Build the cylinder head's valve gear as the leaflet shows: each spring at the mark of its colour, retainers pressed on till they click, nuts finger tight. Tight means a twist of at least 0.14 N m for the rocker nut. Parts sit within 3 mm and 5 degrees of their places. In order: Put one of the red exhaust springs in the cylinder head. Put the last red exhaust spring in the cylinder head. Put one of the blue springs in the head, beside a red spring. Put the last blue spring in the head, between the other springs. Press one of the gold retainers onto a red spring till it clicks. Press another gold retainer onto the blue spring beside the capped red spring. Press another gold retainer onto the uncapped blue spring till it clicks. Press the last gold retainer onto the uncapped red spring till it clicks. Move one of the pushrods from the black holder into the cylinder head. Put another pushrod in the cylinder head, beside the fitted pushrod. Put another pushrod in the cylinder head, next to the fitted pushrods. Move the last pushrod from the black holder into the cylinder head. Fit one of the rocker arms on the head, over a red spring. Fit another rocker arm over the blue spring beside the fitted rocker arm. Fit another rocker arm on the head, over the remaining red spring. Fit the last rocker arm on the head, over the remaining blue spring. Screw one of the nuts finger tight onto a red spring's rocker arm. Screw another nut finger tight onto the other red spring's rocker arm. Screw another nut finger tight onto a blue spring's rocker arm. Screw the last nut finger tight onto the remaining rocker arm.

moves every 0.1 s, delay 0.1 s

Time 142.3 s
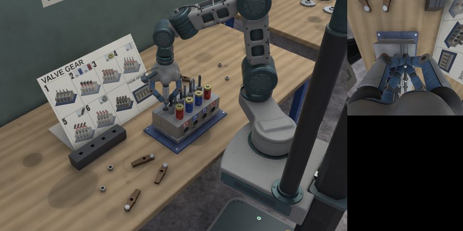C541 R494709510500600500497500600010t500485657i516500657m500514657r487500658e560613505

Rt500496500i503500500
hold
Rm500501500
hold
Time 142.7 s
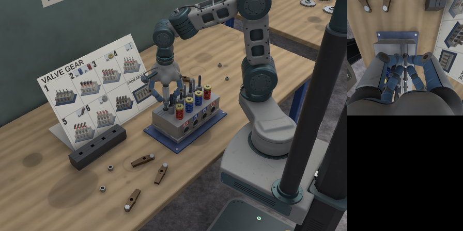C541 R494709510500600500497500600020t500480657i520500657m500520658r481500658e559613505

hold
R500492500
R500484500
R500480500
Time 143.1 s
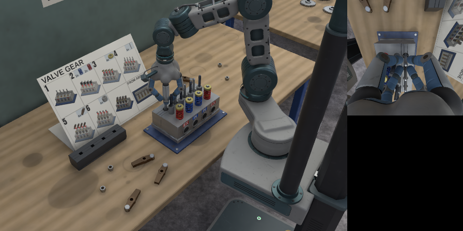C541 R494706510500600500497500600020t500480657i520500657m500520658r480500658e560613505

R500478500
R499477500
R499477499
R497476493500502500500
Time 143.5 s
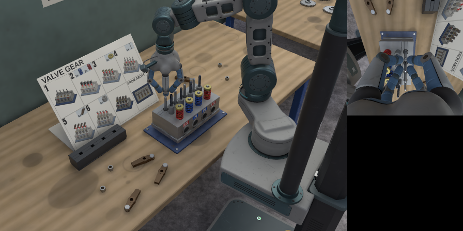C541 R494697510500600500497500600020t500480657i520500657m500520658r480500658e563612504

R493478485500503500500
R488489473500504499500
R483501463500505499500
R480512458500507500500
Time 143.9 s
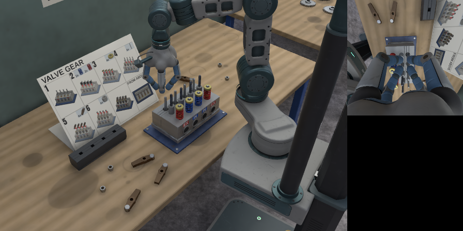C541 R491690501500600500502500600020t500480657i520500657m500520658r480500658e563612503

R481519458500508500500
R482525460500508500500
R483530461500508500500
R484534464499508501500
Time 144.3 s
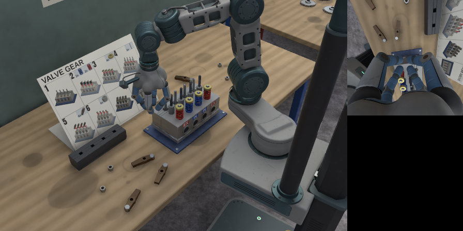C541 R482699483501600501514499599020t500480657i520500657m500520658r480500658e551612498

R486536467499508501500e472509487
R488538473500508501500
R491539479500506501500
R494535486499504501500
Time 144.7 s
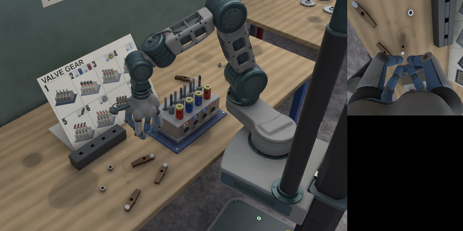C541 R476717468500600501526499597020t500480657i520500657m500520658r480500658e535617489

R497529493499503501500
R499521499499502501500
R500514500
R500507501500501500500
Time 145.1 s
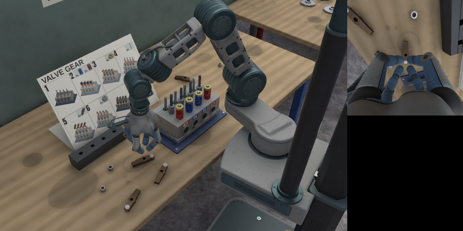C541 R475727466500600500529500596020t500480657i520500657m500520658r480500658e530619487

hold
hold
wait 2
R500507500t500494500i506500500m500506500r494500500
R500515500t500487500i513500500m500513500r487500500
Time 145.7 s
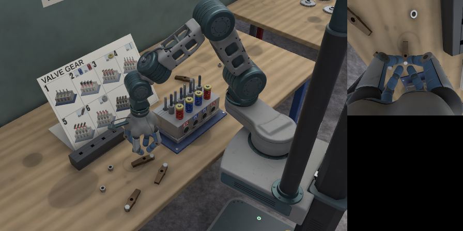C541 R475727467500600500530500595020t500480657i520500657m500520658r480500658e530620487

R500521501m500512500
R500524501
R500523501
R500519500
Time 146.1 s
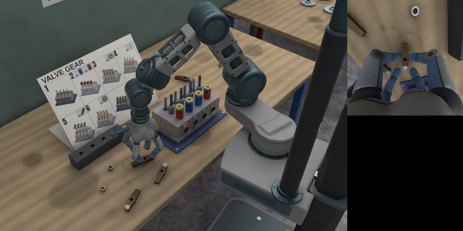C541 R475736467500600500530500595044t500468657i531500657m500531658r469500658e525622485

R500514500
R500509500
R500504500
hold
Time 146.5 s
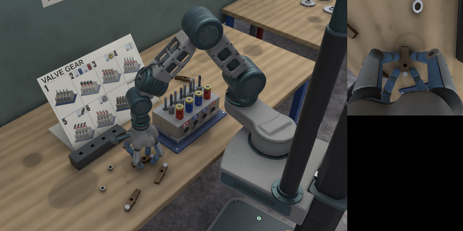C541 R475742467500600500530500595046t500467657i532500657m500532658r467500658e522625484

hold
Rt500505500i496500500m500495500r506500500
hold
Ri496500500m500495500
Rt500505500i496500500m500495500r506500500
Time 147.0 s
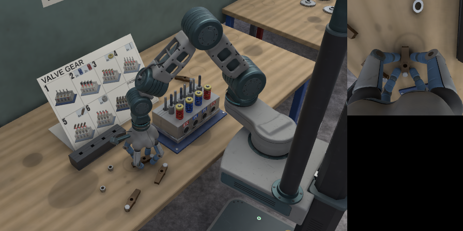C541 R475743467500600500530500595040t500471657i530500657m500529658r471500658e522625484

Rt500505500i496500500m500495500r506500500
Rt500505500i496500500m500495500r506500500
R500501500t500499500i495500500m500499500r501500499
Rt500502499i497500499m500495498r505500498
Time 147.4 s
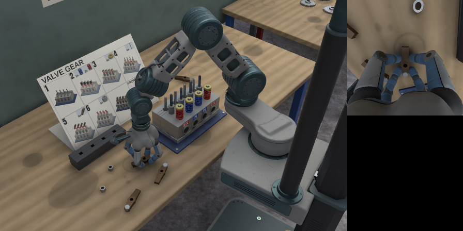C541 R475742467500600500530500595031t500475658i526500658m500526658r476500659e522625484

Rt500505497i492500496m500490495r510500495
Rt500507497i492500496m500490495r511500495
hold
Rr510500496
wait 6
R500492501500499500500
R501482502500496500500
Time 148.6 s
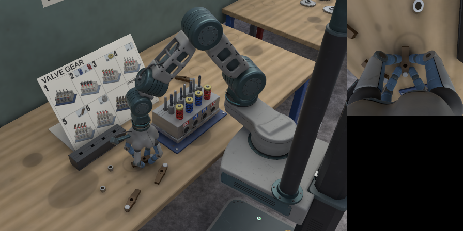C541 R475743467500600500530500595029t500476657i525500657m500524657r477500657e522625484

R506472509500488500500
R511466517500479500500
R514463522500472500500
R515463523500467500500
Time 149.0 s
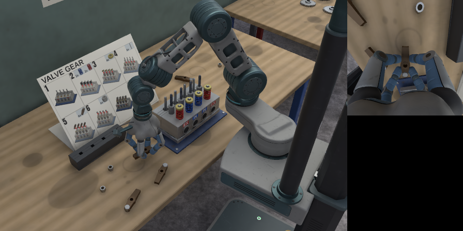C541 R478730472500600500507500600029t500476657i525500657m500524657r477500657e534618490

R514465521500465500500
R514468520500464499500
R513469520500464499500
R512469519501464499500
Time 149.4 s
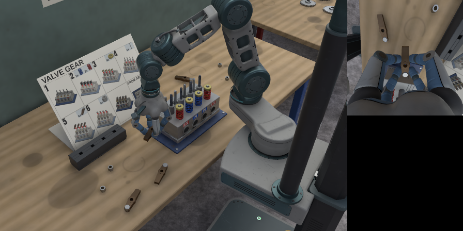C541 R484717480499600500462500592029t500476657i525500657m500524657r477500657e544615496

R512470519501464499500
R512470520500465500500
R513470521500465500500
R515470523501465499500
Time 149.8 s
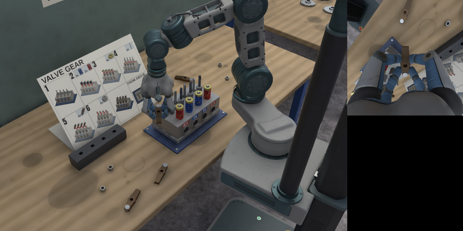C541 R489704489499600500420500560029t500476657i525500657m500524657r477500657e556612500

R516472524501467499500
R516477525500471499500
R515488523500478499500
R512501519500484500500
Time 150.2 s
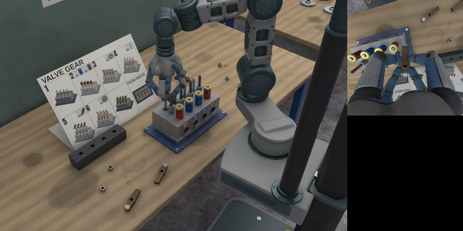C541 R496692499500600500401500515029t500476657i525500657m500524657r477500657e567612503

R507508511501490500500
R503509505501494499500i492500497m500491497
R500506501
R500503500500500500500
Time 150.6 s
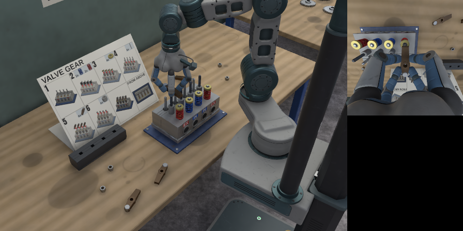C541 R499694505500600500400500497029t500476657i525500657m500524657r477500657e569612504

R500500500
hold
hold
hold
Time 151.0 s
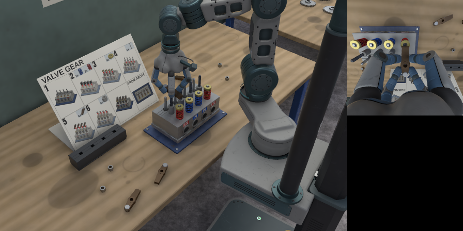C541 R499694505500600500400500497029t500476657i525500657m500524657r477500657e569612504

hold
R500501500
R501503500
R501504500
R500505500
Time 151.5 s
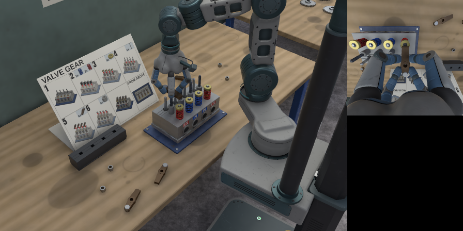C541 R499695505500600500400500497029t500476657i525500657m500524657r477500657e569612504

R500505500
R500505500
R500505500
R500505500
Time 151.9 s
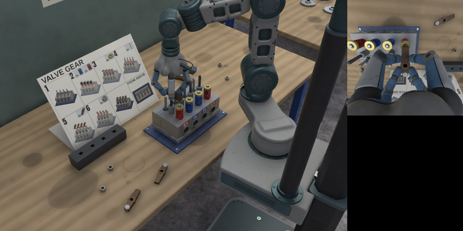C541 R499698505500600500400500497029t500476657i525500657m500524657r477500657e568612504

R500504500
R500504500
R500505500i491499496r509499497
R500505500
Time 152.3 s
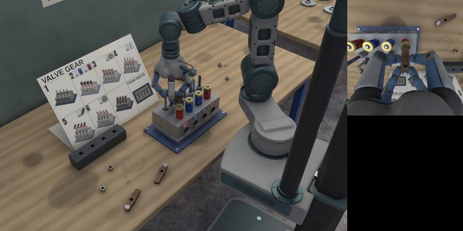C541 R499700505500600500400500497029t500476657i525500657m500524657r477500657e568612504

R501505500
R501505500
R500505500
R500505500
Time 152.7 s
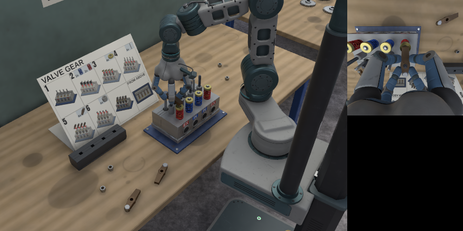C541 R499702505500600500400500497029t500476657i525500657m500524657r477500658e567612504

R500503500
R500501500
hold
hold
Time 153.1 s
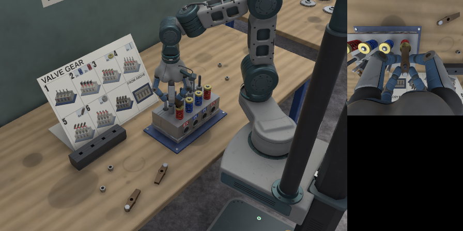C541 R499704505500600500400500497029t500476657i525500657m500524657r477500658e566612504

Rt500502499i496500498m500495498r505500498
Rt500501500i499500500m500501500r499500500
Rt500498500i502500500m500502500r498500500
Rt500496500i504500500m500504500r496500500
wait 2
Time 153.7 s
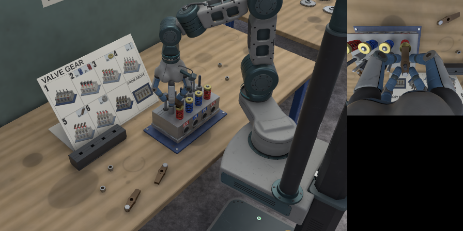C541 R499704505500600500400500497033t500474657i527500657m500526658r474500658e566612504

Ri501500500m500502500r497500500
Rt500499500
hold
hold
Rt500499501
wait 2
R500492500
R500484499500499500500
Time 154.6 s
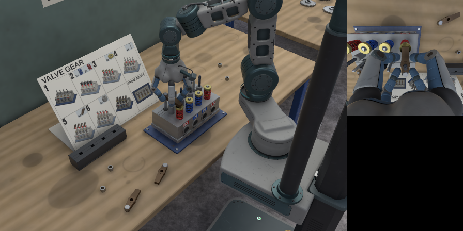C541 R499704505500600500400500497040t500470658i529500657m500529658r470500658e566612504

R499477496
R498475491500498500500
R496480477500497500500
R494490463500495500500
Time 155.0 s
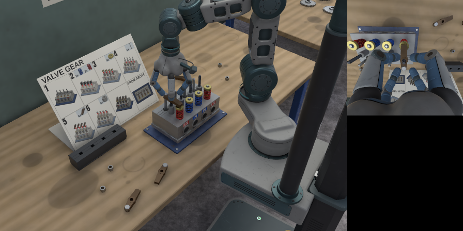C541 R499694502500600500400500495040t500470658i529500657m500529658r470500658e569611503

R492503455500493500500
R492515452500491499500
R492524452500490499500
R493530454499489500500
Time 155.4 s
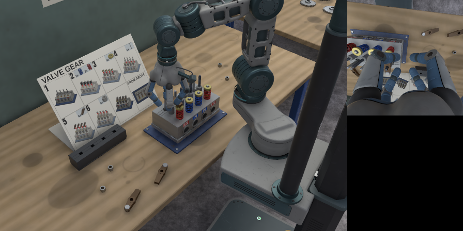C541 R496696482500600501401500483040t500470658i529500657m500529658r470500658e561612500

R493533457499489500500
R494535459499490500500
R494536462499491501500e472507482
R494536466499492501500e473509480
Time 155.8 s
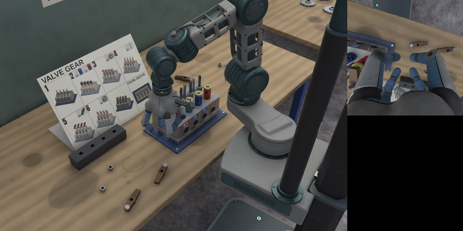C541 R493711463501600500405501468040t500470658i529500657m500530658r470500658e548613492

R496532474499494501500e477510480
R497528481499496501500
R499521491499497501500
R500514497
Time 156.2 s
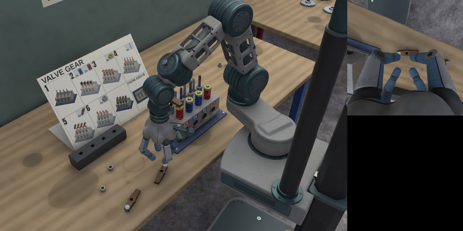C541 R491723453500600500408500461040t500470658i529500657m500530658r470500658e540616485

R499508500
R499503500500500500500
hold
hold
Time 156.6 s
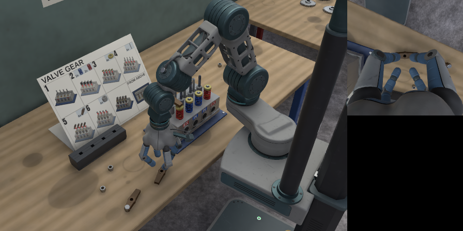C541 R491727452500600500409500460040t500470658i529500657m500530658r470500658e538617484

R500506501t500497500i503500501m500503500r498500500
R500514501
R500521501500499500500
R500524500m500501500
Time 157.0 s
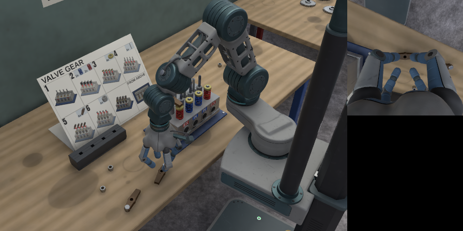C541 R491730453500600500409500460044t500468658i531500657m500531658r469500658e537618483

R500523500i501500500
R500519500
R501514501
R501509501
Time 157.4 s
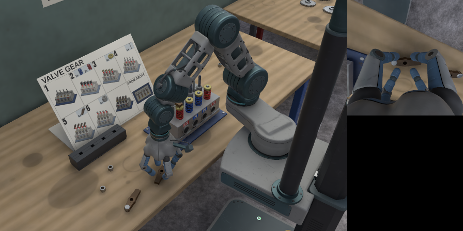C541 R491740452500600500409500459046t500467658i532500658m500532658r468500658e531622479

R500504500
R500501500
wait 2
Rt500506500i494500500m500495500r506500500
hold
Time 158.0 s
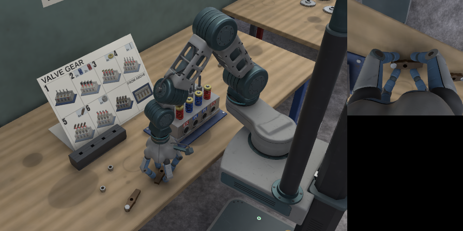C541 R491743453500600500409500459046t500467658i532500658m500532658r468500658e530622479

Rt500506500m500495500r506500500
Rt500506500i494500500m500494500r506500500
Rt500506500i494500500m500495500r506500500
Rt500504500i494500500m500494500r502500500
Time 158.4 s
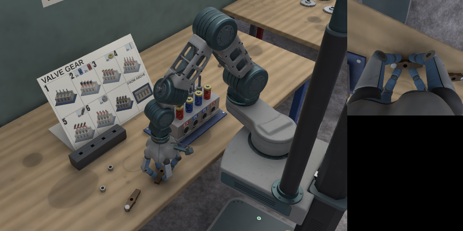C541 R491743453500600500409500459034t500474658i526500658m500527658r474500658e530622479

Rt500503498i496500498m500496498r505500497
Rt500506497i492500496m500491496r510500495
Rt500507496i491500495m500490495r512500494
Rr511500495
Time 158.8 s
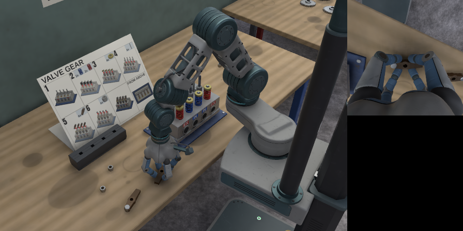C541 R491743453500600500409500459029t500477657i524500657m500525658r476500657e530622479

hold
Rr510500496
hold
R500495501
R500487501
R502476506500497500500
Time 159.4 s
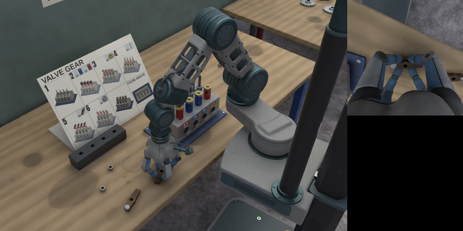C541 R491741453500600500409500459029t500477657i524500657m500525657r476500657e532621480

R504464513500492500500
R506457520500487500500
R507455526500483500500
R508455530500480499500
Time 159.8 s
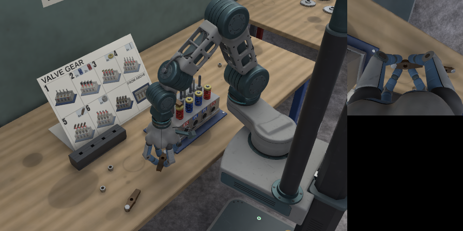C541 R493728458499600500414499449029t500477657i524500657m500525657r476500657e540616487

R509456532501478499500
R510458533501476500500
R510460535500476500500
R511462538500475499500
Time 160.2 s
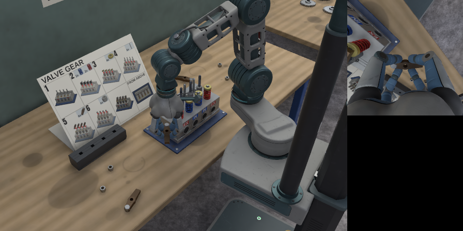C541 R497707473499600499438499421029t500477657i524500657m500525657r476500657e560612500

R511464540501475499500
R512467542501475500500
R512471545501476500500
R513478547501478499500
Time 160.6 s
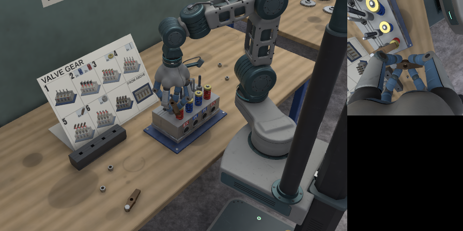C541 R502692491499600499471499404029t500477657i524500657m500525657r476500657e573612504

R513488547501481499500
R512500542501485500500
R509511532500489500500
R505517520500492500500
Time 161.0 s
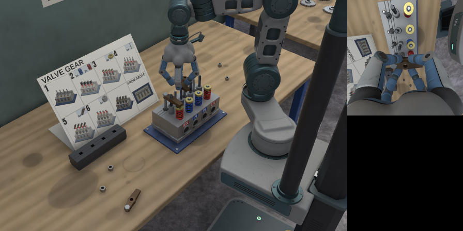C541 R507688508500600500495500400029t500477657i524500657m500525657r476500657e578612504

R502515510501495500500
R501510503
hold
R500500500
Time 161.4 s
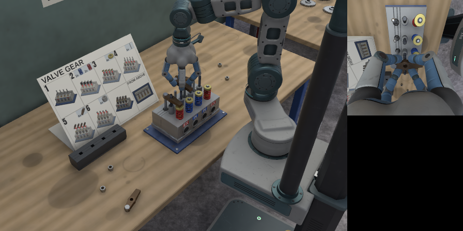C541 R508694514500600500503500400029t500477657i524500657m500525657r476500657e577611505

hold
hold
R500500500
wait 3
R500502501500499500500
R500504501t500505498i491500496m499490495
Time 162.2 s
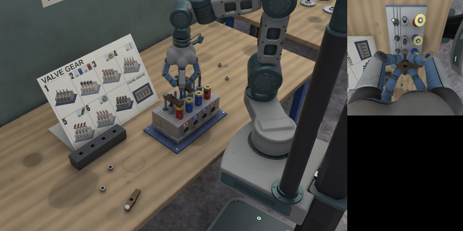C541 R508694514500600500503500400029t500477657i524500657m500525657r476500657e577611505

R501505501
R501504501
R500504500
R499505500500499500500
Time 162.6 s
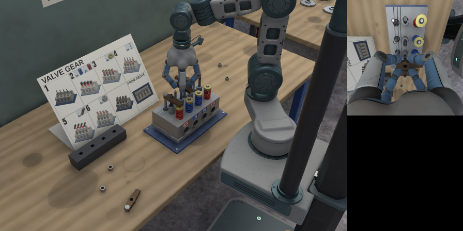C541 R508697514500600500504500400029t500477657i524500657m500524657r476500657e577611505

R500505500
R500505500
R500505500
R500505500
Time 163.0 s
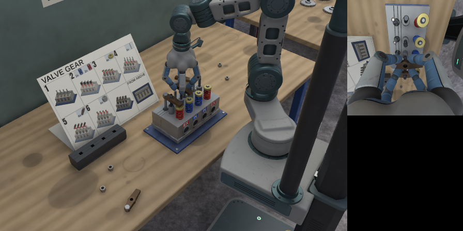C541 R508699514500600500505500400029t500477657i524500657m500524657r476500657e576612505

R500505500
R500505500
R500505500m499491496
R501504500
